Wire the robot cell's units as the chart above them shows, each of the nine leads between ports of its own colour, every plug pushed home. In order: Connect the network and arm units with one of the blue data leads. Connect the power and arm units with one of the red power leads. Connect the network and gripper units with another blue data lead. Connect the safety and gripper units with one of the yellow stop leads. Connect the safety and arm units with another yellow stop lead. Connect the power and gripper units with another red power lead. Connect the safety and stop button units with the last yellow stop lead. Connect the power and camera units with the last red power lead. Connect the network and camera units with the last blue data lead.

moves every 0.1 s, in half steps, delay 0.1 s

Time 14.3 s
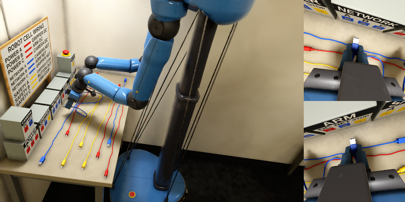C535 R412705540460591504509500600015e513649559 L411704501459591500499500600015e505648462

R466520497 L464520505500506500500
R480512501 L478512501
hold
hold
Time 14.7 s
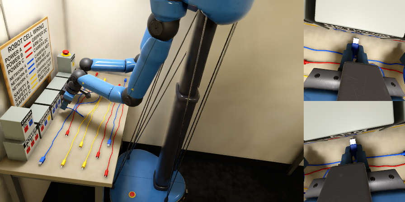C535 R405708539460592502505500600015e507648558 L405708503460591502504500600015e499647464

hold
L502500500
hold
hold
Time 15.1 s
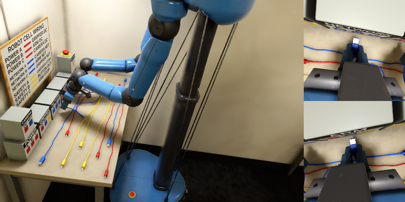C535 R406708539460591502505500600015e507648558 L405708503459591502504500600015e499647464

L498502502
hold
hold
L502498500
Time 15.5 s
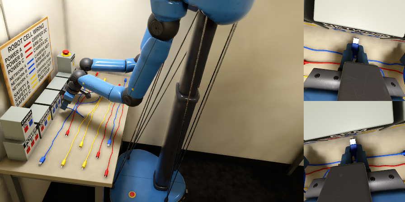C535 R406708539460591502505500600015e507648558 L405708503459591502504500600015e499647464

hold
R498498500 L498498500
R494498498 L492496500
R490498496 L488496500
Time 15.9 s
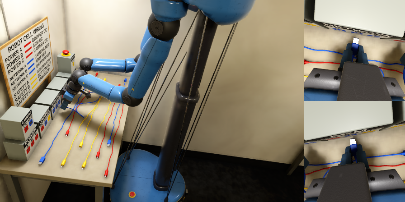C535 R406708539460591502505500600015e507648558 L405708503459591502504500600015e499647465

R486498498 L486498498
R484500501 L482500499
R480500501 L480500501
R476498501 L476496501
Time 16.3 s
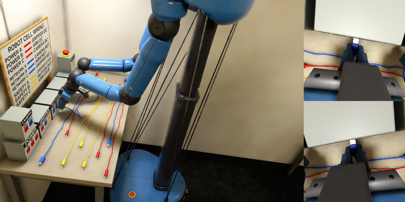C535 R403708539460592502505500600015e504648557 L401708503460591502504500600015e496646466

R472498501 L470496501
R470498501 L472496501
R472500501498500504500 L474496501
hold
